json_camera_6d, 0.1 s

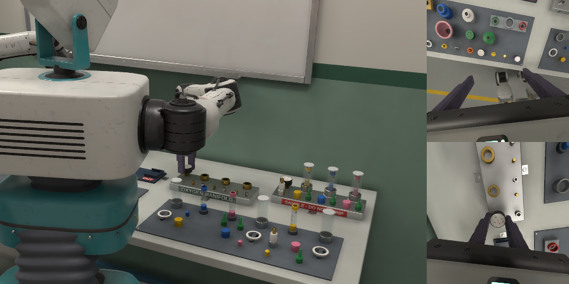R -91 87 1575, -3 94 34, -64 25 -73, 39. L -417 -26 1296, -3 94 34, 100 6 -8, 128. Base. Camera 1435, 3 -94 -34
{"right": {"position": [-0.091, 0.087, 1.575], "rotation": [0.768, 0.241, -0.594, -0.640, 0.246, -0.728], "gripper": 0.039}, "left": {"position": [-0.417, -0.026, 1.296], "rotation": [0.090, -0.336, 0.938, 0.996, 0.057, -0.075], "gripper": 0.128}, "base": [0.000, 0.000, 0.000]}

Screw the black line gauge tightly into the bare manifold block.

{"right": {"position": [-0.090, 0.087, 1.575], "rotation": [0.417, 0.319, -0.851, -0.908, 0.112, -0.403], "gripper": 0.034}, "left": {"position": [-0.417, -0.026, 1.296], "rotation": [0.090, -0.336, 0.938, 0.996, 0.057, -0.075], "gripper": 0.128}, "base": [0.000, 0.000, 0.000]}
